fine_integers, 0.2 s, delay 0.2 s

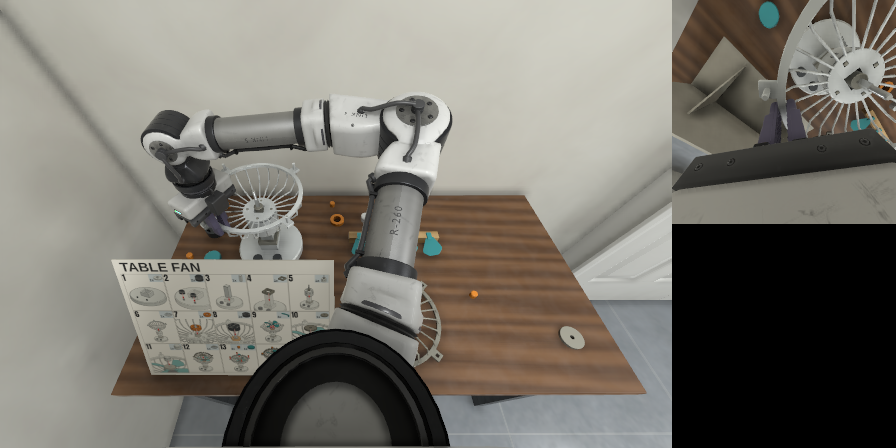R 605 253 236, 0 0 -100, 87 -48 0, 10. Base. Head 0 52. Camera 246 0 699, 62 0 -78, 0 -100 0
60481,25309,23564,27067,15943,-67,952,0,0,0,-9,8998

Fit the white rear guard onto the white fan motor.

60523,25326,23087,27041,15922,-23,0,14,8,2,-33,8975
